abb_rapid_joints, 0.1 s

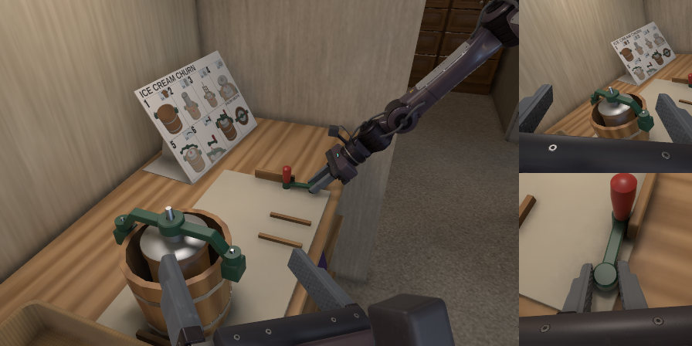R joints 69 82 -121 95 5 4 -104, 483 -403 29, 65 28 -71, 40 -92 0, 25. L joints -24 23 46 144 -63 12 -144, 409 209 382, 73 -68 -7, -66 -66 -36, 110. Torso joints 782. Camera 316 388 615, 32 -76 -56, -93 -37 -2
T_ROB_R: MoveAbsJ [68.7,81.5,-120.5,95.2,5.1,3.5,-103.7], vmax, fine, tool0;
T_ROB_R: g_MoveTo 24.9;
T_ROB_L: MoveAbsJ [-23.7,22.6,45.8,143.7,-63.4,11.6,-144.5], vmax, fine, tool0;
T_ROB_L: g_MoveTo 110.0;
Set_torso [782.2];

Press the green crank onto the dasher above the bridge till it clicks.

T_ROB_R: MoveAbsJ [70.2,83.6,-119.5,97.5,2.6,3.0,-104.3], vmax, fine, tool0;
T_ROB_R: g_MoveTo 0.3;
T_ROB_L: MoveAbsJ [-23.8,22.5,45.9,143.8,-63.5,11.7,-144.5], vmax, fine, tool0;
